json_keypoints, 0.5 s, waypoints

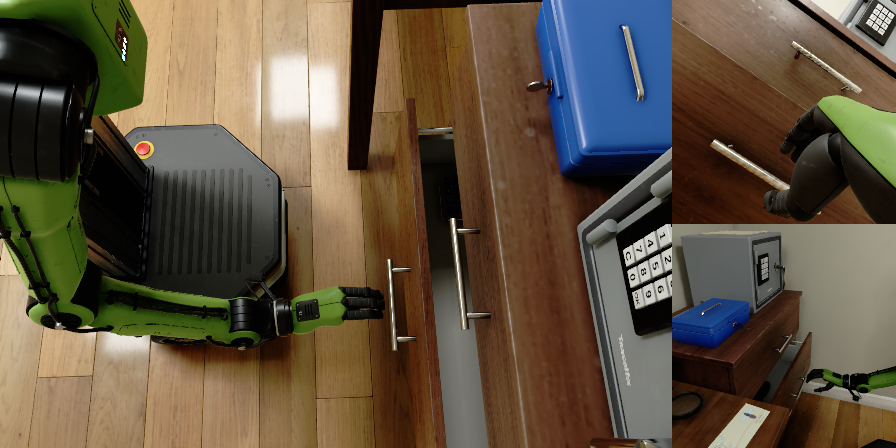R 424 -250 471, 77 7 -63, 63 5 77, 45, tips 15 19 124, 19 80 125, 1 78 125, -14 76 121. Camera 372 -454 1503, 0 33 -95, 100 -3 -1
{"arm": {"points": [330.9, -258.0, 547.2, 403.1, -251.4, 446.3, 443.9, -247.9, 496.5], "thumb": [15.2, 19.3, 123.6], "index": [18.6, 79.9, 125.0], "middle": [1.3, 78.3, 125.0], "ring": [-14.1, 75.6, 121.5]}}

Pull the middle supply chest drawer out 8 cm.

{"arm": {"points": [295.9, -262.2, 564.6, 352.4, -254.2, 444.2, 424.4, -243.6, 534.5], "thumb": [15.1, -12.5, 123.2], "index": [21.4, 105.5, 123.8], "middle": [4.0, 106.1, 125.5], "ring": [-12.7, 107.3, 121.1]}}
